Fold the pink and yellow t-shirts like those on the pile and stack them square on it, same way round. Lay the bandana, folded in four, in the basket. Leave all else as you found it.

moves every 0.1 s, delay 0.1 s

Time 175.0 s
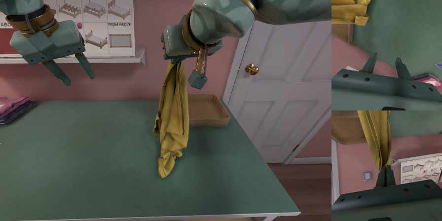C535 R510525348474555580405500469003e593493280 L445538337506592538405517474051e388515274 E500536

R506485500502498501500 L498511491505514503500
R506485500 L498511490505514503500
R507486500502499500500 L498512490505515503500
R506486500502498501500 L498513490505515503500
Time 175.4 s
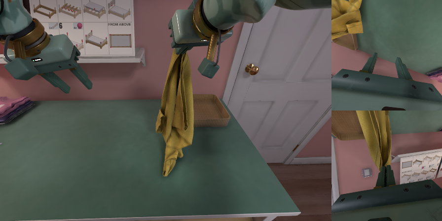C535 R512519348472553580406499467003e596493277 L444543333511589544401513497051e382522270 E500536

R505486501502498501500 L499514490505515503500
R505486501502498501500 L500515490506515503500
R504487500 L500516490506515502500
R503487500502499500500 L500516489505515503500
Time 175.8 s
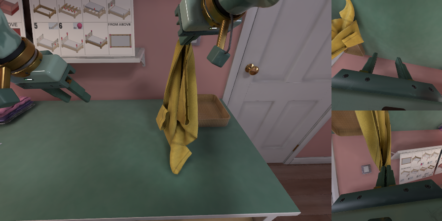C535 R515514349469550581407499464003e598493276 L444549329517586548402508520051e377529265 E500536

R503487500502499500500 L500516489505515503500
R503487500502498501500 L501516489505514503500
R501490500502498501500 L501514491504511502500
R500493500 L501510493503508501500
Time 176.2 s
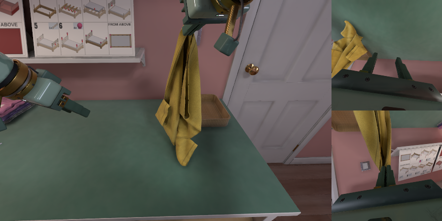C535 R516508349467548581407500462003e599493275 L444556325524583550409502541051e373535259 E500536

R500496499 L500505496502505501500
hold
hold
hold
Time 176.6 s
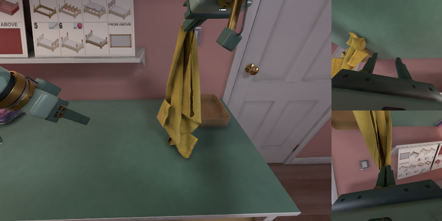C535 R516507349466547582407500462003e599493275 L444558324527582551412500547051e372536258 E500536

hold
hold
hold
hold
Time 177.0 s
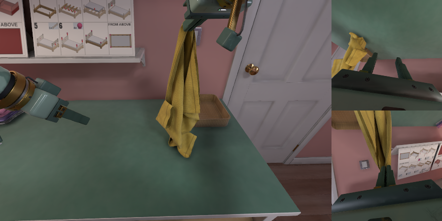C535 R516507349466547582407500462003e599493275 L444558324527582551411500547051e372536258 E500536

hold
hold
hold
hold
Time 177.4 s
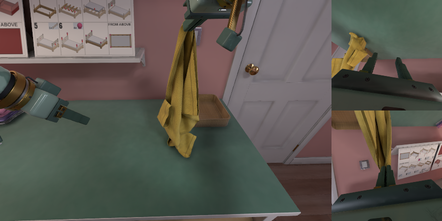C535 R516507349466547582407500462003e599493275 L444558324527582551411500547051e372536258 E500536

hold
hold
hold
hold
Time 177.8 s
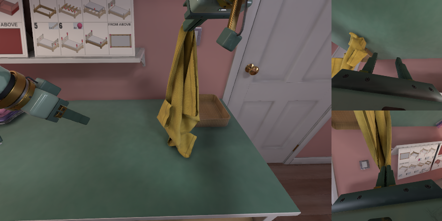C535 R516507349466547582407500462003e599493275 L444558324527582551411500547051e372536258 E500536

hold
hold
hold
hold
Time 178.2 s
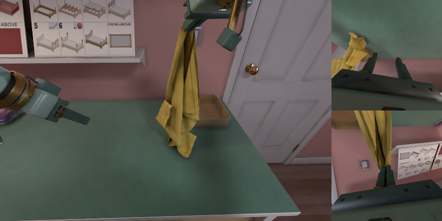C535 R516507349466547582407500462003e599493275 L444558324527582551411500547051e372536258 E500536

hold
hold
hold
hold
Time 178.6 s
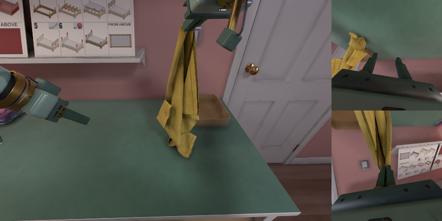C535 R516507349466547582407500462003e599493275 L444558324527582551411500547051e372536258 E500536

hold
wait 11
R498498500500502500500 L505499499500500499497
R495497501499504500500 L511499498501499499500
R492495502498506500500 L518498497503499498500
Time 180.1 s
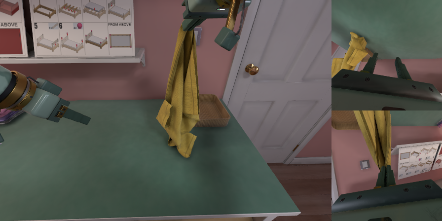C535 R515507350469548582406500465003e597491275 L446558323527581551411500546048e372536259 E500536

R491494502498508499500 L523497496504499498500
R490494502498509499500 L525496496504499498500
R490495502498509499500 L525496496504499498500
R491495502498508500500 L525497496504499498497
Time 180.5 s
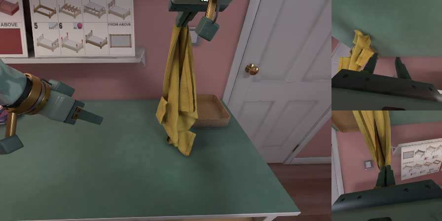C535 R511505351480551584403500477003e587486275 L457557322528578556410500544048e376534265 E500536

R492495501498508500500 L525496496504499498497
R492496500499508500500 L525495496504498498500
R492496500499508499500 L525495497503498498500
R492496501499508500500 L525496497503498498500
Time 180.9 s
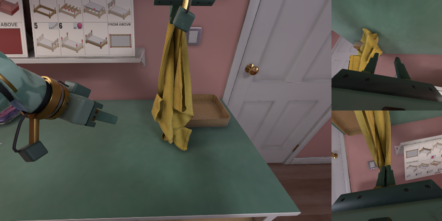C535 R507503352490553584401500488002e578483275 L467555321529574561409500542045e382531274 E500536

R492496501499508500500 L524496498503498498500
R493496500499508500500 L525495498503498498500
R494496500499508500500 L524495498503498499500
R494497500500508500500 L525495497503498499500
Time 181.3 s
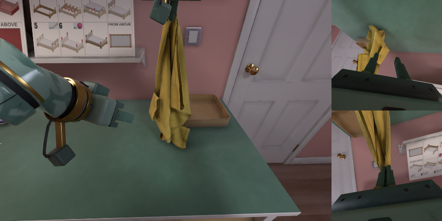C535 R504502352500555583400500500002e568481274 L478554320528570565408501539045e391527282 E500536

R494497500500507500500 L524495498503498499500
R495498499499506500500 L519496498503499499500
R497498499499504500500 L514497498502499499500
R498499499500502500500 L507498499
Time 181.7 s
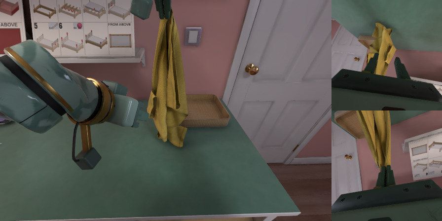C535 R502501352507556583400500509002e561480273 L486552319527568569407500536045e399523287 E500536

hold
hold
hold
R500499499
hold
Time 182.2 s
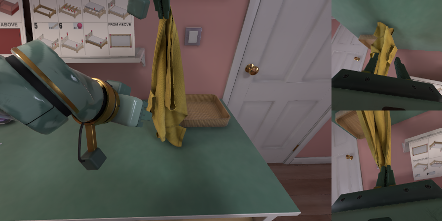C535 R502501352508556583400500510002e561480273 L487552320527567569407500536045e400523288 E500536

hold
hold
hold
hold
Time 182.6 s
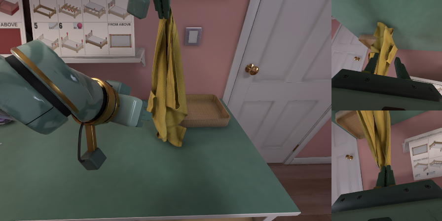C535 R502501352508556583400500510002e561480273 L487552320527567569407501536045e400523288 E500536

hold
hold
hold
hold
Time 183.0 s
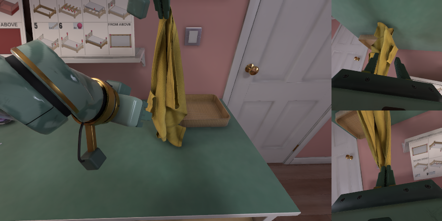C535 R502501352508556583400500510002e561480273 L487552320527567569407501536045e400523288 E500536

hold
hold
hold
hold
